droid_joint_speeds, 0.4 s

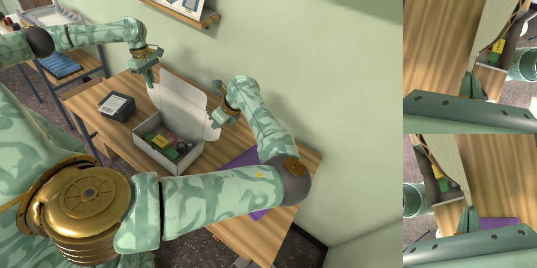R joints 88 50 -88 91 119 -84 -16, 537 -232 210, 8 30 -95, 98 -20 2, 2. L joints 82 21 -73 68 116 -100 -21, 583 85 211, -1 -30 -95, -100 8 -2, 2. Torso joints 330. Base. Camera 31 -388 779, 59 24 -77, 49 -87 11

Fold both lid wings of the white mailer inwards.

[0.09, 0.12, -0.17, 0.36, -0.35, 0.26, 0.90, 1.00, -0.01, 0.19, -0.11, 0.45, -0.23, 0.24, 0.85, 1.00, 0.001, 0.000, 0.000, 0.000]
